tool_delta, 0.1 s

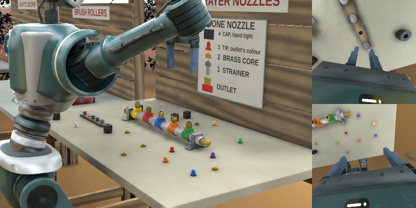R 78 183 1379, 0 100 0, 53 0 -85, 110. L -312 420 2016, 1 100 1, -99 1 12, 32. Base. Camera 499, 0 21 98, 100 0 0

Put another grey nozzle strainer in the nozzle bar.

R500500500 L498507518500500500500 B500500500
